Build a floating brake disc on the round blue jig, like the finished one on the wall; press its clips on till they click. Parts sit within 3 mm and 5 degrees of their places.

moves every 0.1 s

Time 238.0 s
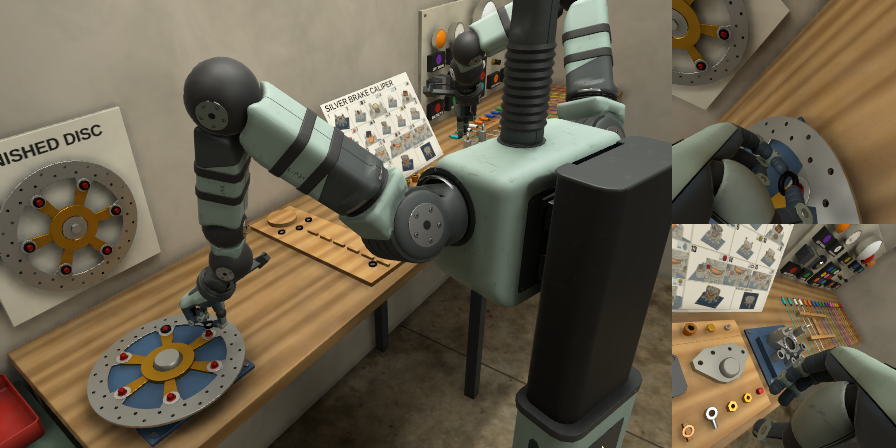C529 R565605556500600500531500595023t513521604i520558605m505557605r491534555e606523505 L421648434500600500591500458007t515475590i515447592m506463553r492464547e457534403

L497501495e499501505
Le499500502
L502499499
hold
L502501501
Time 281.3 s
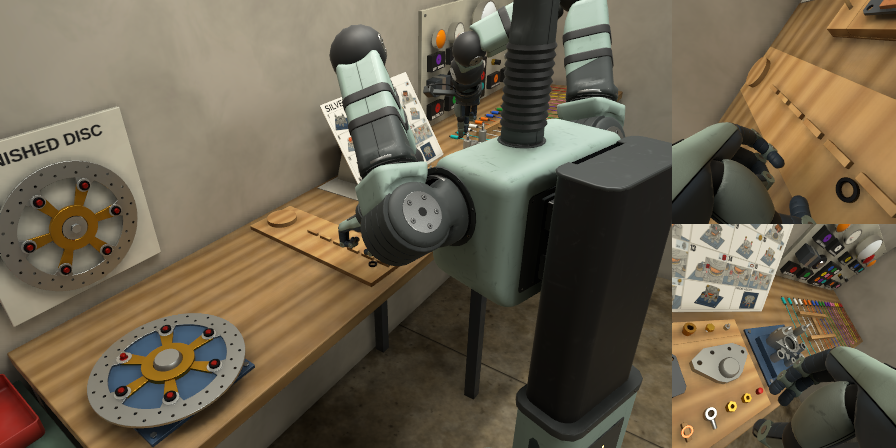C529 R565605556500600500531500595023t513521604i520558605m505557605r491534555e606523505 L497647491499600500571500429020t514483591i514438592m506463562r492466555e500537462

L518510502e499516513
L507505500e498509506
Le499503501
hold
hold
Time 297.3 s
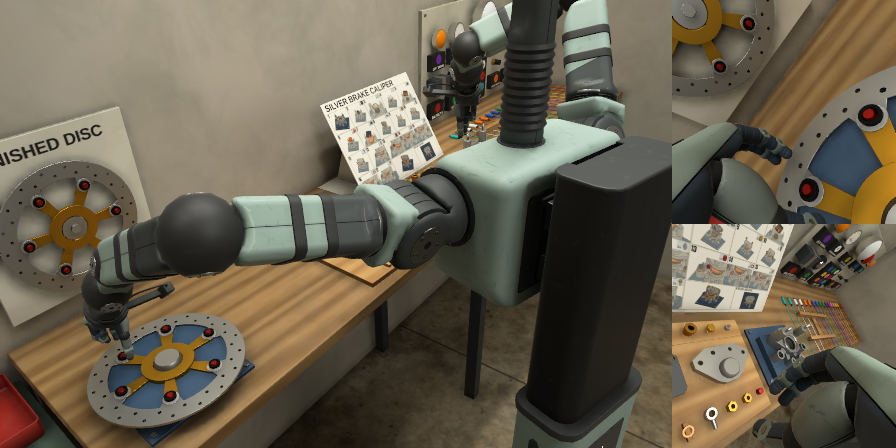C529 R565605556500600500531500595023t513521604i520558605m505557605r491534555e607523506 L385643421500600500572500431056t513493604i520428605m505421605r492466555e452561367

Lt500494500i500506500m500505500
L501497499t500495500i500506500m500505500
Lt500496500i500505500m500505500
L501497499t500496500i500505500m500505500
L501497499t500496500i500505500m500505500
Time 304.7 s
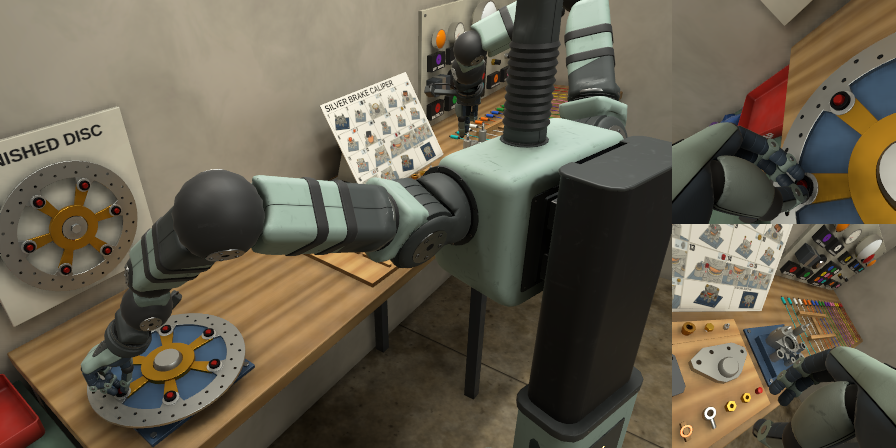C529 R566605556500600500531500595023t513521604i520558605m505557605r491534555e606523506 L392646400497600501600503493002t512469605i520454605m505454605r491466556e458554363

Lm501498501
Li500498501
L504518497t501500499
L503512498m500498501
L502505499i500497502m500497502
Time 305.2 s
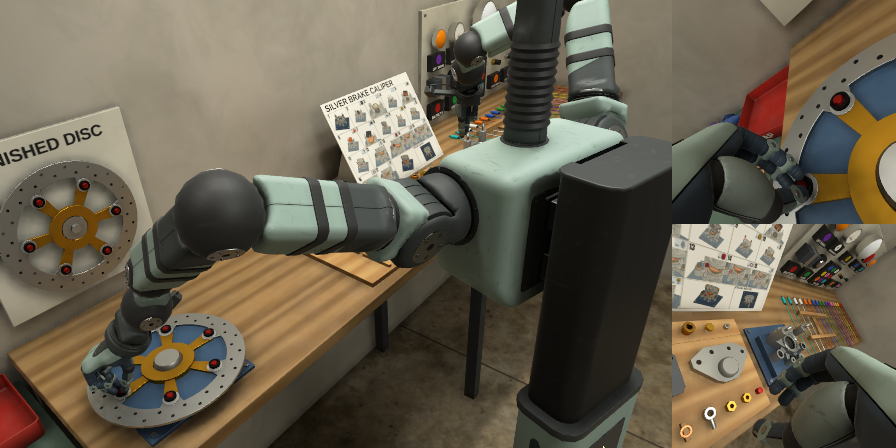C529 R566606556500600500531500595023t513521604i520558605m505557605r491534555e606523506 L392646400497600501600503493002t512469604i520454605m506454605r491466556e458554363

L502498499
L503492499t501496499i500501500m500501500
L514488498500502499500t500500501i501499500m500500499
L527488496500503500500m500501499
L539492494500504500500i500499500
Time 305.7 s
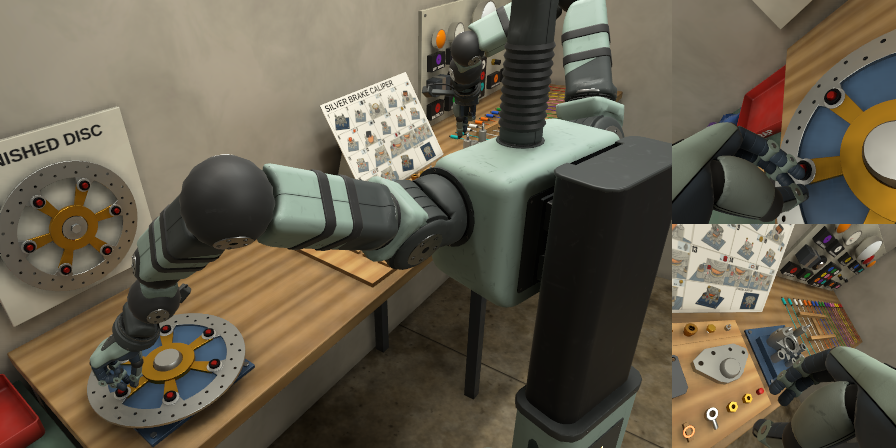C529 R564605556500600500531500595023t513521604i520558605m505557605r491534555e606523506 L399643398500600500599500489003t513468604i520453606m506453605r491466556e463549362

L545497493500505500500e524481493
L538502494500504500500
L526506496
L513505498
L504502499
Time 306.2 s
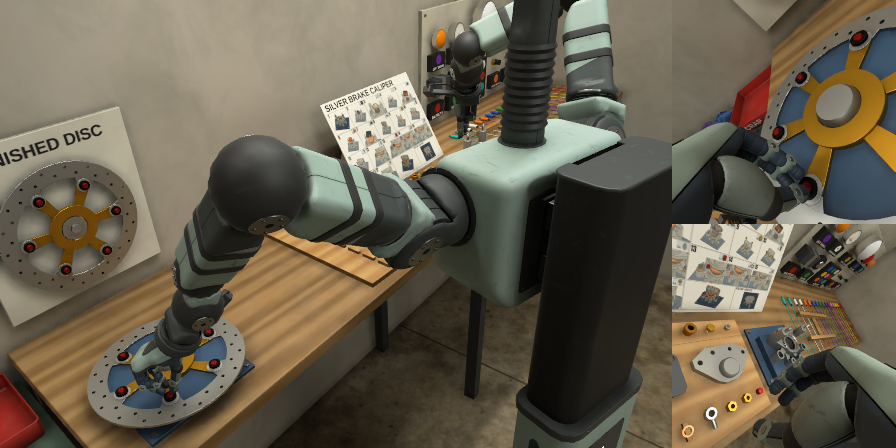C529 R565605556500600500531500595023t513521604i520558605m505557605r491534555e606523506 L414644396500600500599500485003t513469605i520453606m506453605r491466556e472543358

hold
hold
L501501499
L501503499
L501505499
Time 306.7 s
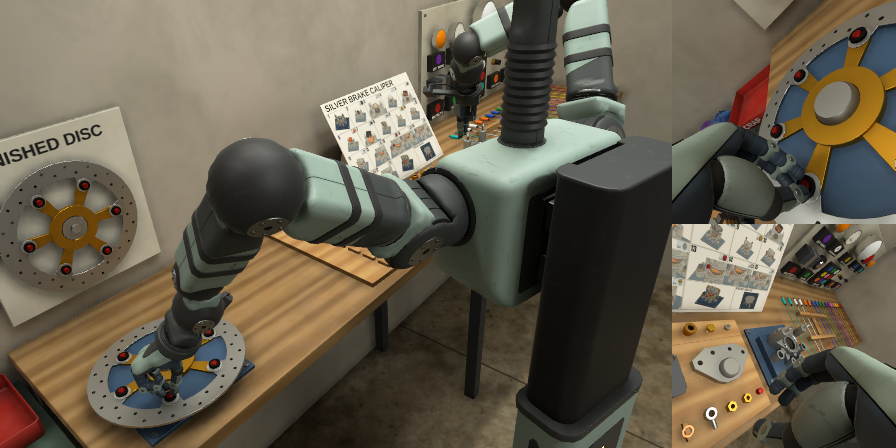C529 R565605556500600500531500595023t513521604i520558605m505557605r491534555e606523506 L414645396500600500599500485003t513469605i520453606m506453605r491466556e471544358

L501507499
L502508499
L503510498
L504514498
L504517498i501498500
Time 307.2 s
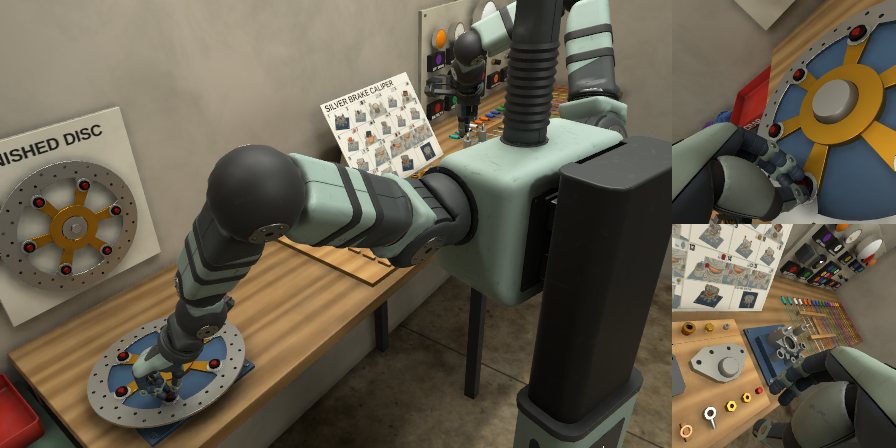C529 R566605556500600500531500595023t513521604i520558605m505557605r491534555e606523506 L413647396498600501599502485002t512469605i519454605m505454605r491466556e470546357

L504517497
L504517497t500499500m500499501
Li501498501
L504516498m499499502
L503510498m499498502
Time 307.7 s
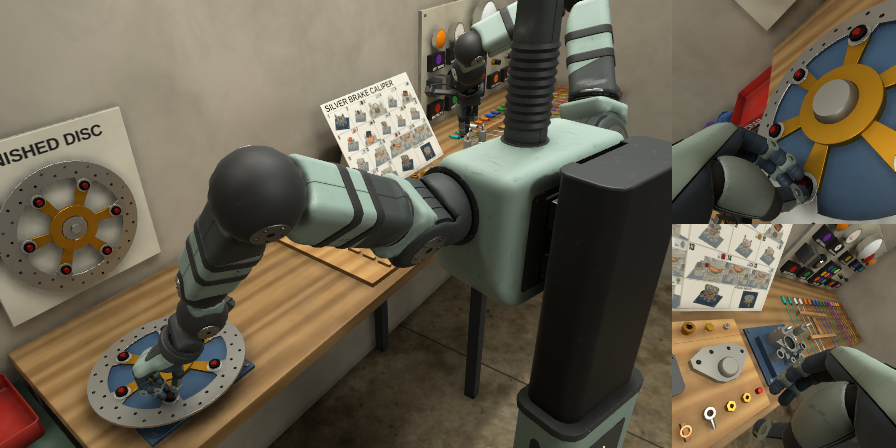C529 R566606556500600500531500595023t513521604i520558605m505557605r491534555e606523506 L413647396498600500599502485002t512469605i520454605m505454605r491466556e470546357

L502504499i501497502
L502497500
L502491501500502499500e504491503
L505487505500507500500
L511488510500512500500i500501499m501501499
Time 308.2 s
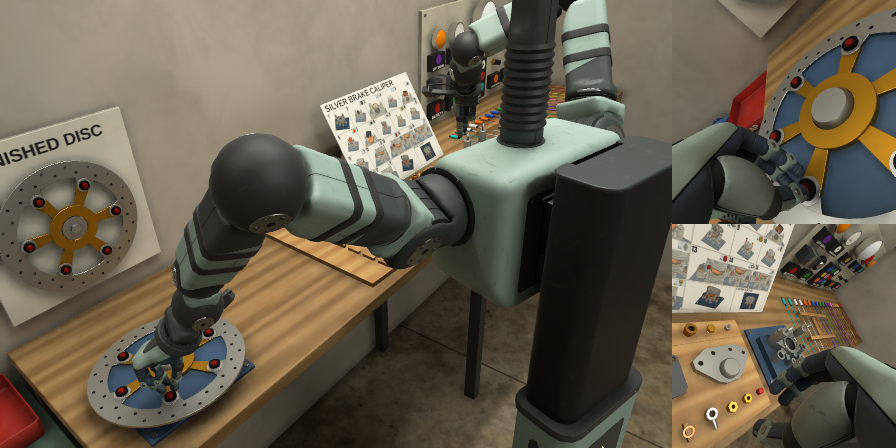C529 R564605556500600500531500595023t513521604i520558605m505557605r491534555e606523506 L415643397500600500598500478004t512468605i521451606m505452606r491466556e472543358

L514492514500515500500t500501500i499502499
L515497516500517500500
L514499516500518500500
L514500516501518500500
L515500516501518500500
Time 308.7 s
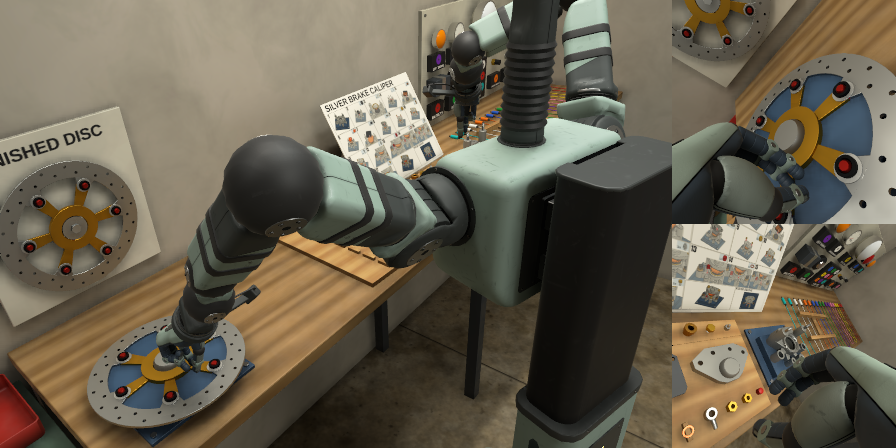C529 R565605556500600500531500595023t513521604i520558605m505557605r491534555e606523506 L422642406500600500585500447003t512469605i520453605m506453605r491466556e476543355

L516500516500517500500
L515503515500513500500e496502502
L512506513500508500500
L507504508
hold
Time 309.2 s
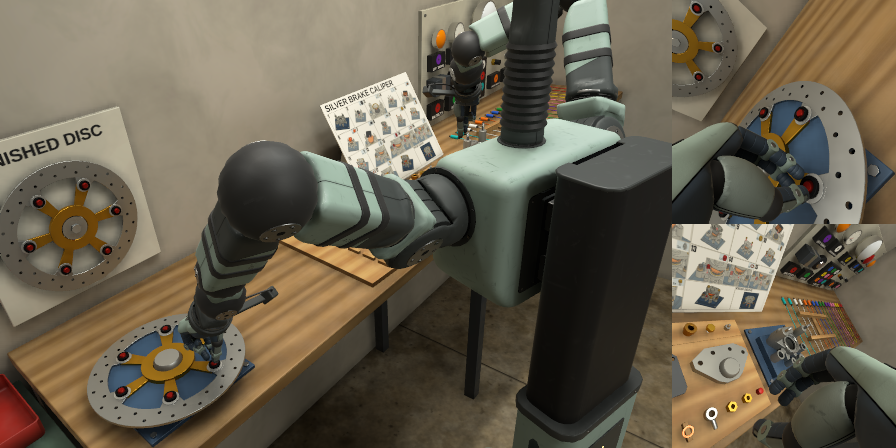C529 R565605556500600500531500595023t513521604i520558605m505557605r491534555e606523506 L428644412500600499575500434003t512469605i520453605m506453605r491466556e474544356

hold
hold
hold
L501503500
L501506500
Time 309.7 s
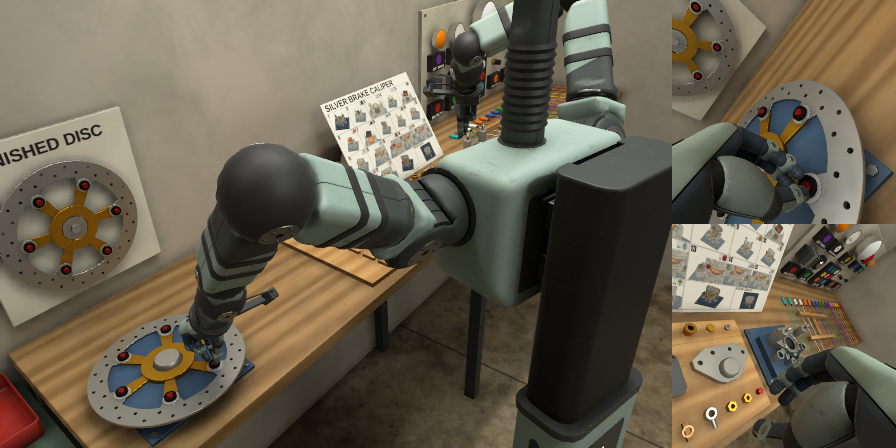C529 R565605556500600500531500595023t513521604i520558605m505557605r491534555e606523506 L428645412500600500575500434003t512469605i520453605m506453605r491466556e474545356

L501507500
L501507499
L502508498
L503510497t500499500
L503514497
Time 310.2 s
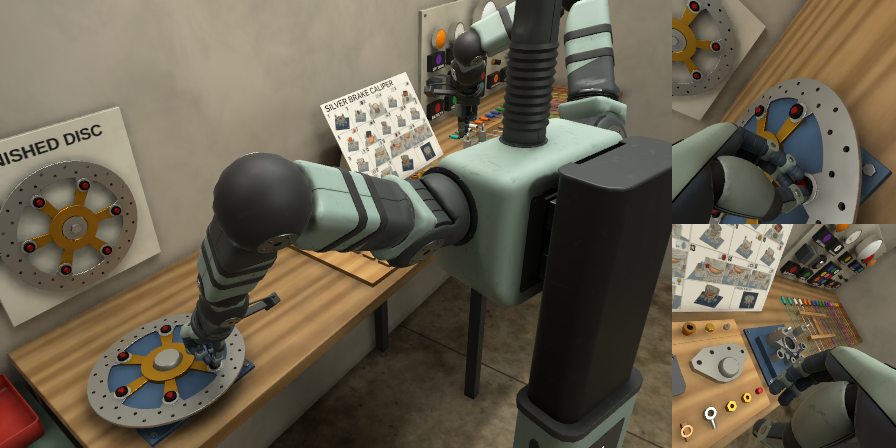C529 R565605556500600500531500595023t513521604i520558605m505557605r491534555e606523506 L428647413498600501575502434002t512469605i519455605m505454604r491466556e472547355

L503516496i501498501m500499501
L503517496
Lt502499500i502494502m500498502
hold
L503515496i502493502
L502510497i502492503m500497503
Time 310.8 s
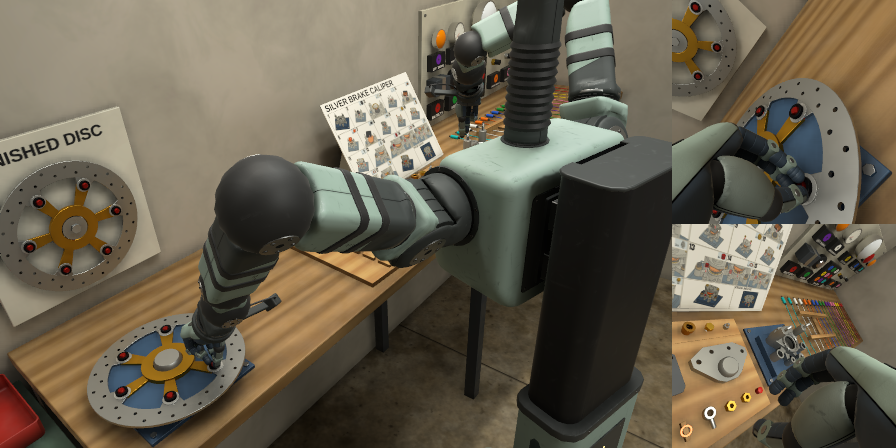C529 R566606556500600500531500595023t513521604i520558605m505557605r491534555e606523506 L428647412498600501575502434001t512469605i519456604m505454604r491466556e472548355

L502504498t502499500i502491503
L501498498
L500492500t502499499i502493502
L498487507500496500500t500500499i500499500e500491506
L497486515500492500500t499501500i499504499m500501499
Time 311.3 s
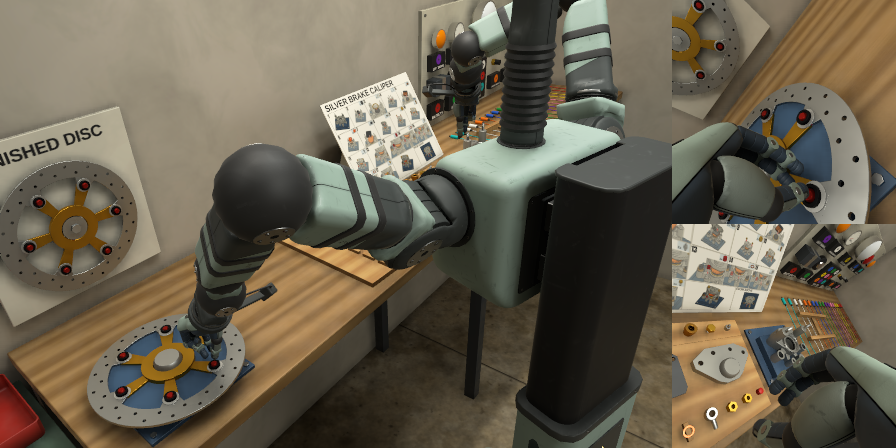C529 R564605556500600500531500595023t513521604i520558605m505557605r491534555e606523506 L427643414500600500578500437005t514468604i521449606m505451607r491466556e473545356

L494491523500489500500
L491497528500486500500
L489500529500485500500
L489501528500487500500e468512524
L492503522500491501500i500501500
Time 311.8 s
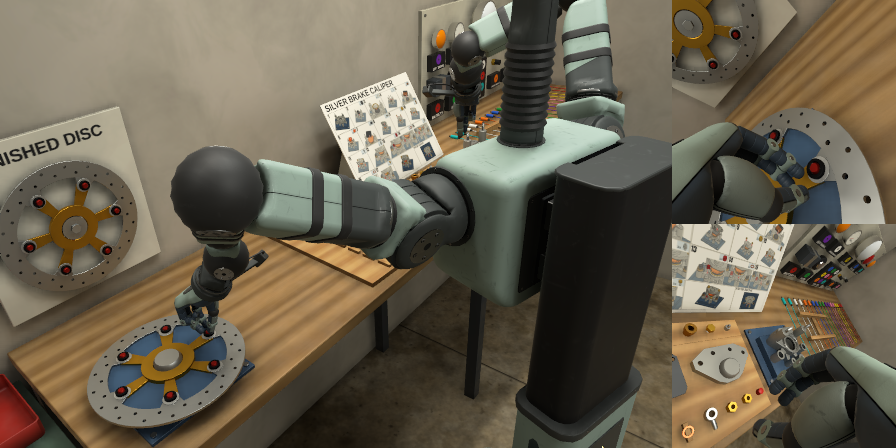C529 R564605556500600500531500595023t513521604i520558605m505557605r491534555e606523506 L422642430501600500590499457004t513469604i520452606m505453606r491466556e460548366

L496505515
L499503508
hold
L501499499500500500500
hold
L501500500
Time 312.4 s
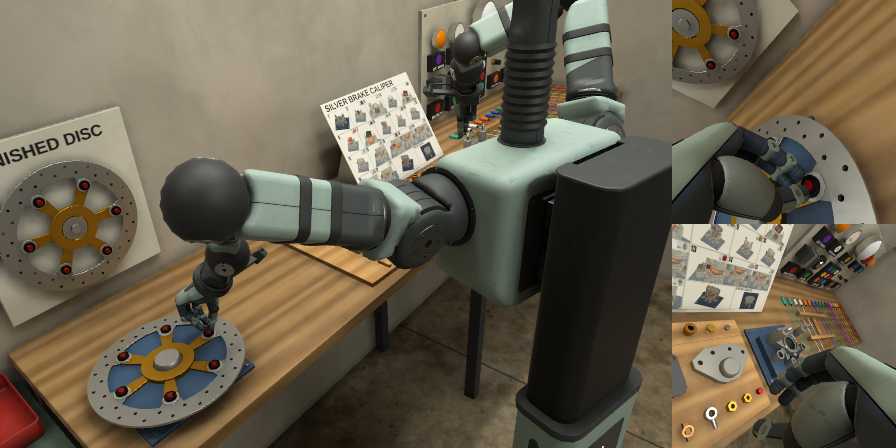C529 R565605556500600500531500595023t513521604i520558605m505557605r491534555e606523506 L421644433500600500591500459003t513469605i520453606m505453606r491466556e455552369

L501503501
L501506500
L501507499
L501508499e496512497
L501508499e496514496
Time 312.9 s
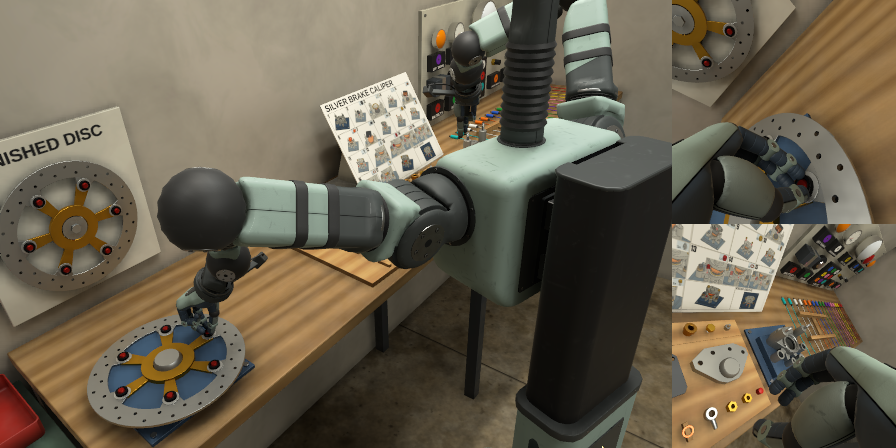C529 R565605556500600500531500595023t513521604i520558605m505557605r491534555e606523506 L421646433500600500591500459003t513469605i520454605m505454605r491466556e454555369

L503510498e496514496
L503514497t500499500i500499500e496515497
L503517497e496515497
L503517496i500498500m500498501
L503517496t500498500m500498502
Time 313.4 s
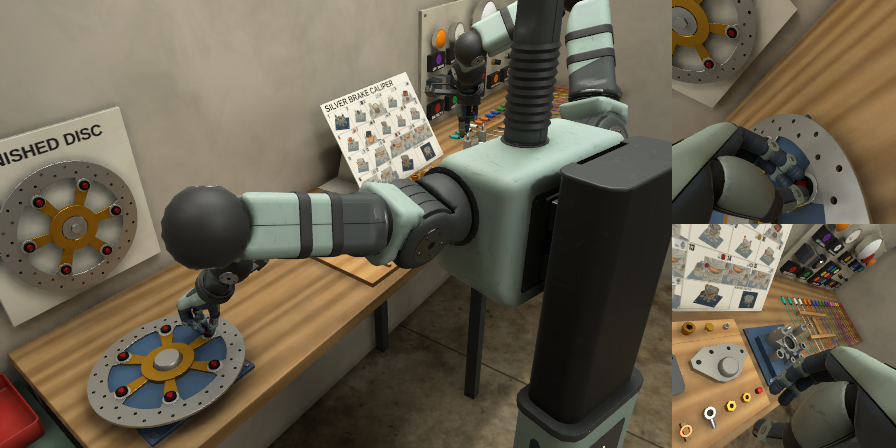C529 R566605556500600500531500595023t513521604i520558605m505557605r491534555e606523506 L421647433498600501591502459003t512469605i520454605m505454604r491466556e453559367

Lm500498502
L502516497t501499500
L502511497t501495499i500501500m500499501e497510499
L502504498t502489496i499504499m500503499r500500498e499511495
L501497499t502484494i499507498m500505498e501510493
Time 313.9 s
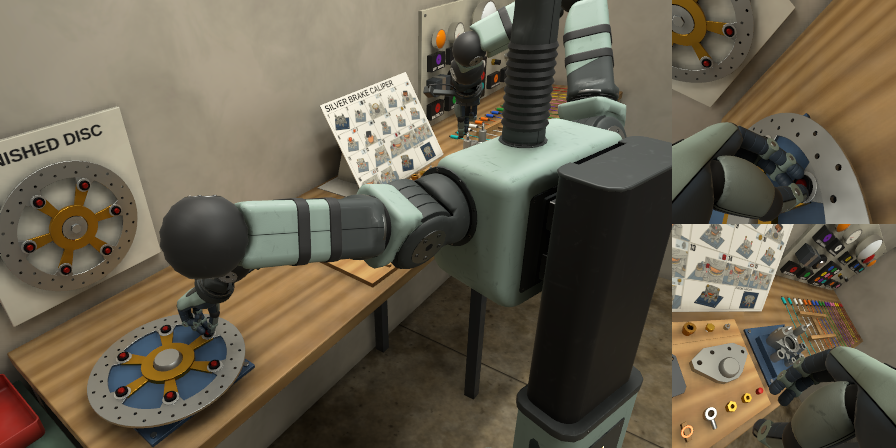C529 R565606556500600500531500595023t513521604i520558605m505557605r491534555e606523506 L421647433500600500591500459002t512468604i520452605m505454604r491466555e453561366

L499491500t502485494r500500497e501509494
L490486502t502489496i499506498m500502499e499512495
L478485504500499501500t499507502i500498501m500497502r500500502e495520497
L465491505e490531502
L458498507500499500500e487533508
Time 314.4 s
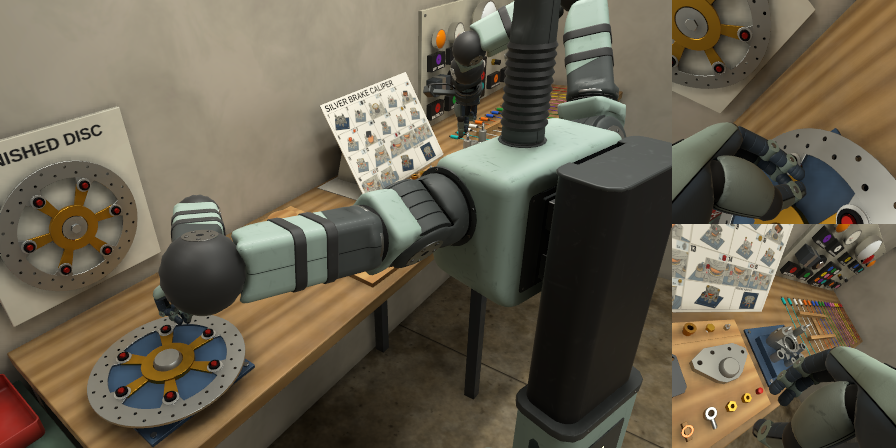C529 R565605556500600500531500595023t513521604i520558605m505557605r491534555e606523506 L409642436500600500592500460000t512466604i520454605m505453605r491466555e451571364

L464504506i500499500e488528510
L477506503e491520508
L490503502
hold
hold
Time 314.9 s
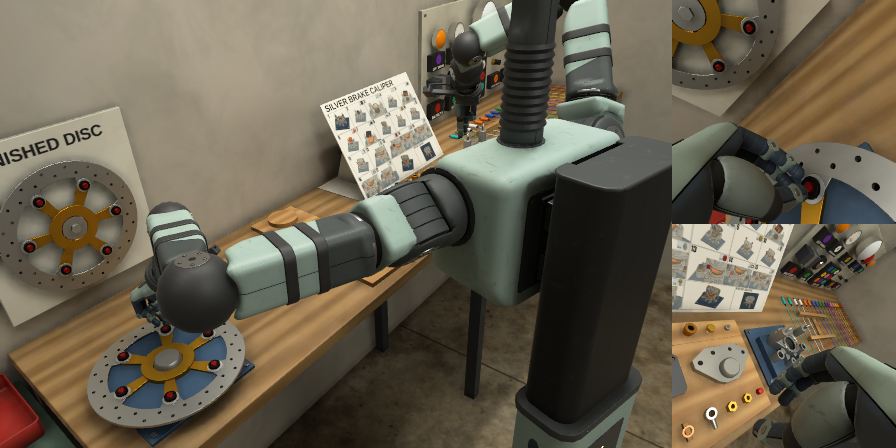C529 R565605556500600500531500595023t513521604i520558605m505557605r491534555e607523506 L400644437500600500592500461002t512468604i520453605m505453605r491466555e448579367

hold
L500503500
L500506499
L501507499
L502507499
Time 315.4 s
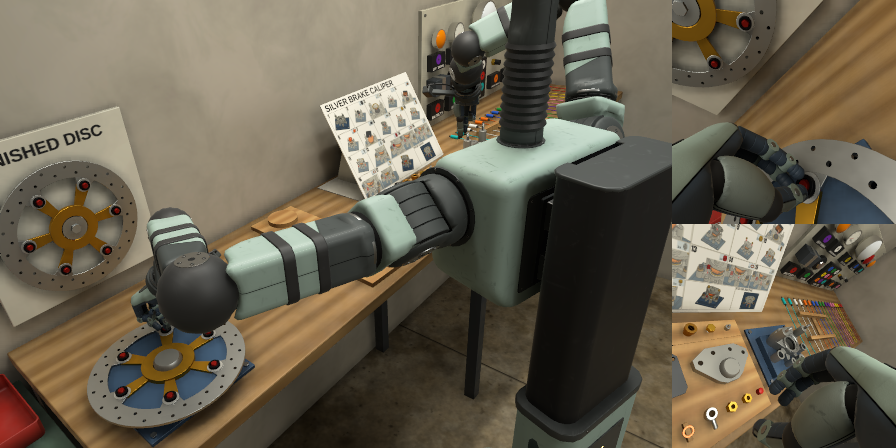C529 R565605556500600500531500595023t513521604i520558605m505557605r491534555e606523506 L399646437500600500592500461002t512468604i520453605m505453605r491466555e448580367

L502508499
L503510498t501500500
L503515497
L503519497
Lt501500501
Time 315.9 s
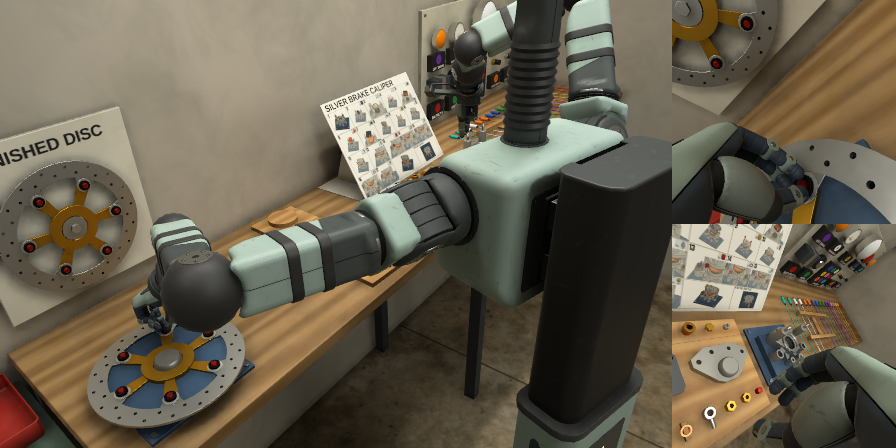C529 R566605556500600500531500595023t513521604i520558605m505557605r491534555e606523506 L399647437498600502592503461003t512469604i520453605m505454604r491466555e448579367

L503518497t501495499i500502500m500500501
Lt502489496i499505498m500503499r500500498
Lt503483493i498508497m500506497
L502511498t502485494i498507497m500505498r500500497
L501504499t502486495m500502499
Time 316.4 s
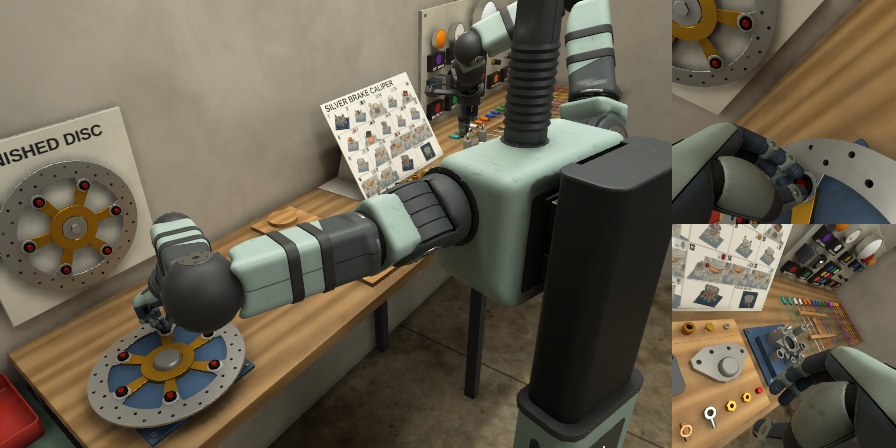C529 R565605556500600500531500595023t513521604i520558605m505557605r491534555e606523506 L400647437499600501592501461000t511468604i520452605m505458602r491466553e448580367

L501497500t502488496i499507498r500500498
L501491500r500500498
L501490500t502492497i499506498m500499501r500500498
Lt500506502i501497501m500496502r500500504
hold
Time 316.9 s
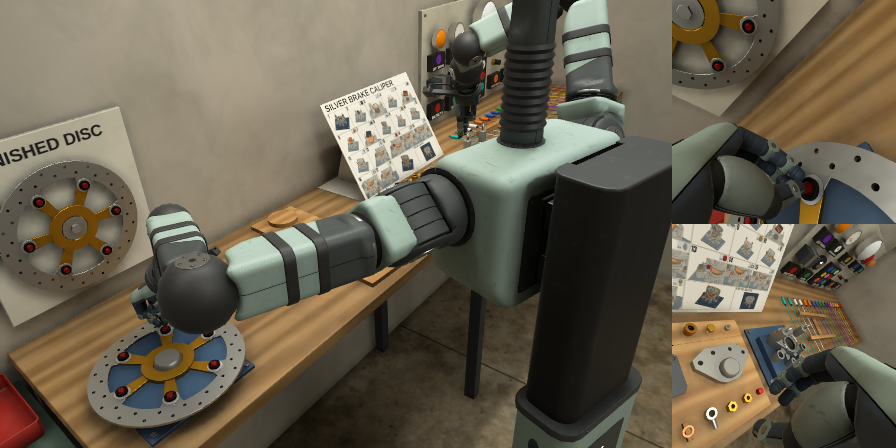C529 R565605556500600500531500595023t513521604i520558605m505557605r491534555e607523506 L400644437500600500592500461000t513465603i520455605m505455604r491467553e448580367

hold
Lm500499501
hold
L501500499
hold
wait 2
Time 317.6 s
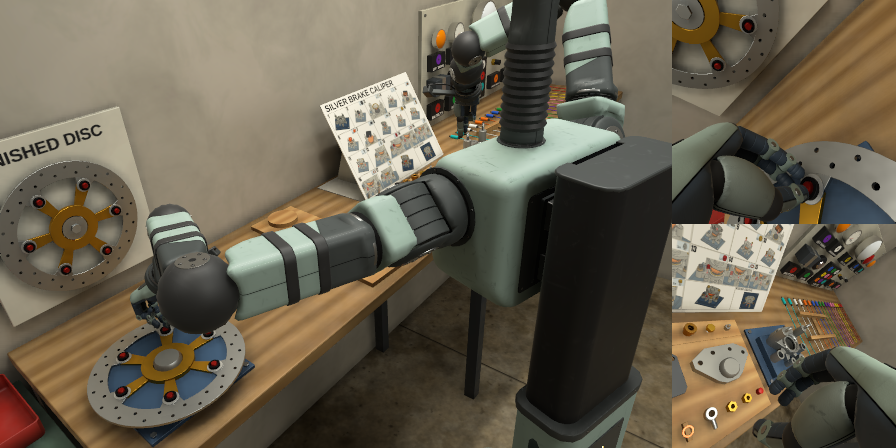C529 R565605556500600500531500595023t513521604i520558605m505557605r491534555e607523506 L399645437500600500592500461003t512469605i520453605m505453605r491466555e448580367

L501488500t500503500i500496500m500497500
L501476500500501500500t500507500i500493500m500493500
L502466500500507500500t500510500i500490500m500490500
L502460500500513500500t500511500i500489500m500489500e503500495
L501459499500515500500t500512500i500488500m500489500e501503496
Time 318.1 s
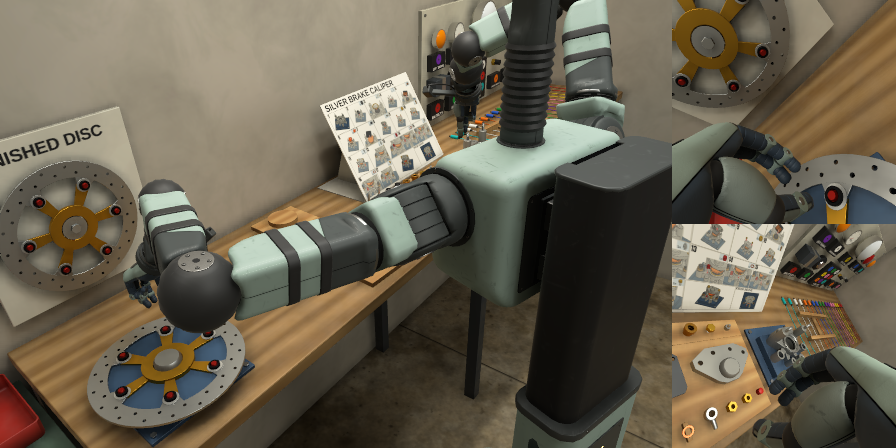C529 R565605556500600500531500595023t513521604i520558605m505557605r491534555e607523505 L399633437500600500589500454018t512476605i520445605m505445605r491466555e449579366

L500462499500515500500t500510500i500491500m500491500e499503501
L501470500500512500500e496502504
L501479500500508500500t500503500
L501488501500504500500
hold
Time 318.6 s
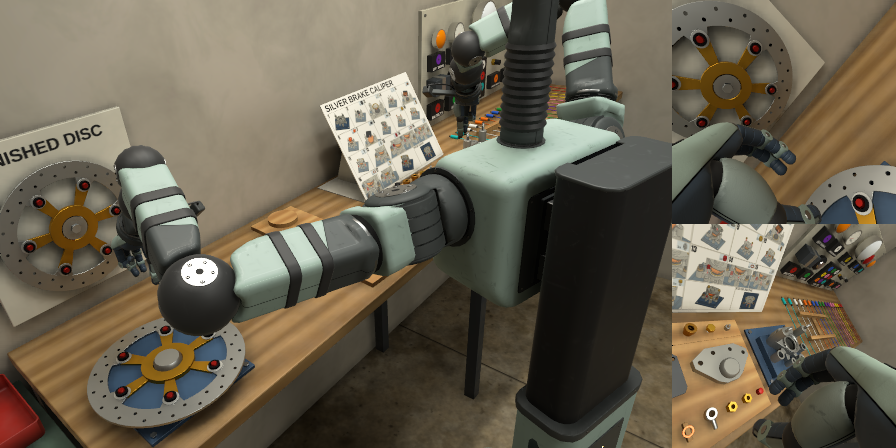C529 R565605556500600500531500595023t513521604i520558605m505557605r491534555e606523506 L399617437501600500576500436040t512487605i520435605m505435605r491466555e448580367

hold
hold
hold
hold
hold
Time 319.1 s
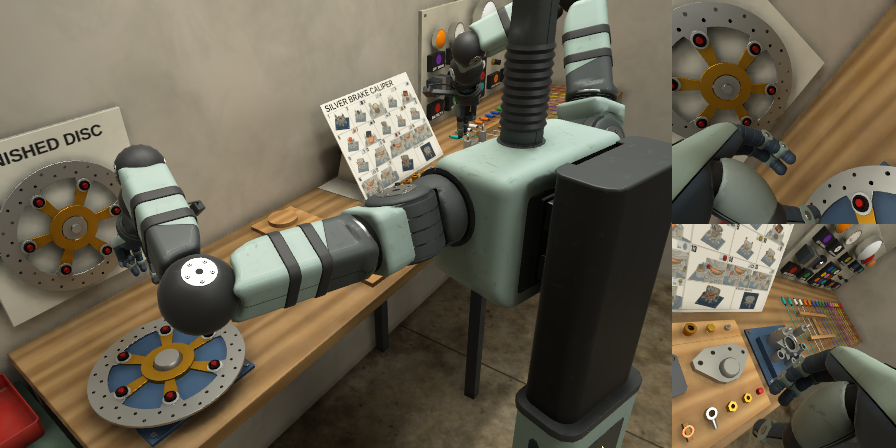C529 R565605556500600500531500595023t513521604i520558605m505557605r491534555e607523506 L399617437501600500577500436040t512487605i520435605m505434605r491466555e448580367

hold
hold
hold
hold
hold
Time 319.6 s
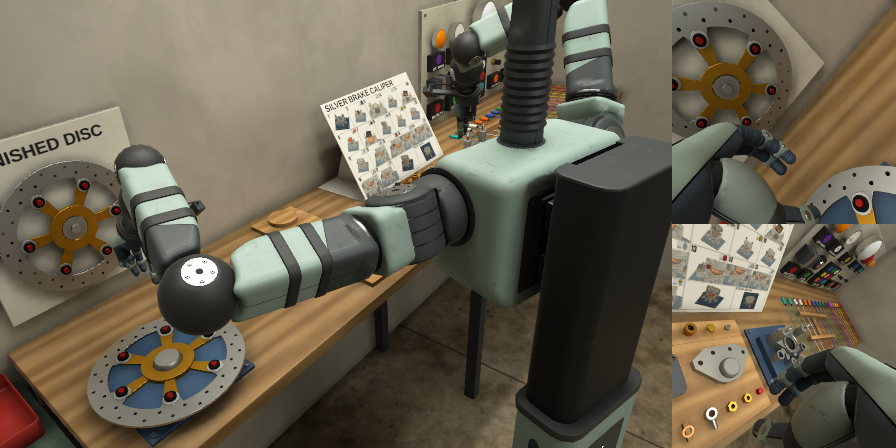C529 R565605556500600500531500595023t513521604i520558605m505557605r491534555e607523506 L399617437501600500577500436040t512487605i520435605m505434605r491466555e448580367

done
